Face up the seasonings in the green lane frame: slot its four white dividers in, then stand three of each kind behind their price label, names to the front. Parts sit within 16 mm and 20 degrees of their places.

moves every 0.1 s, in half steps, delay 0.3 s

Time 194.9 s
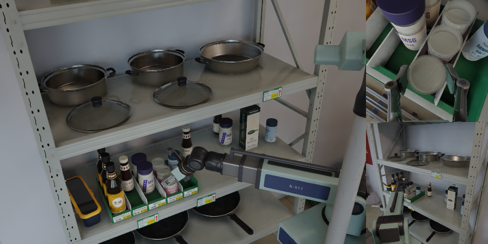C530 R474747547445574538557500582061e528706517

hold
hold
hold
R501498498
R510484492
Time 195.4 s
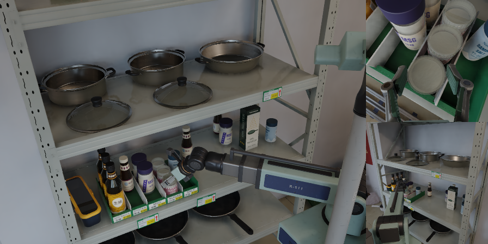C530 R474747547445574538557500582072e528706517

R521466485
R533444478
R541430476
R549438491500504500500
R555454514500510500500
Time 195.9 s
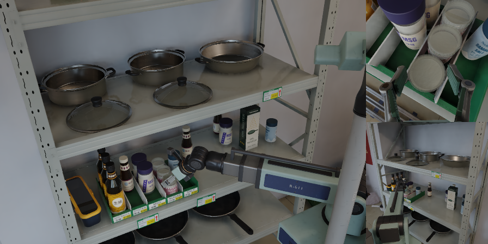C530 R475745546445575538557500582072e531702516

R571474545500520500500
R586484574500530500500
R600492592498536499500
R607492604498540499497
